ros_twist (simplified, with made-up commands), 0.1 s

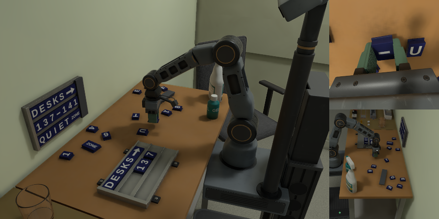R 453 -38 46, 0 0 -100, -11 99 0, 33. Base. Camera 111 970 690, 24 -84 -49, -96 -27 0

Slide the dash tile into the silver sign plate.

twist: {linear: {x: -0.089, y: 0.259, z: 0.010}, angular: {x: 0.00, y: 0.03, z: -0.33}}
gripper: {position: 0.024}
cmd_vel: {linear: {x: 0.000, y: 0.000}, angular: {z: 0.00}}
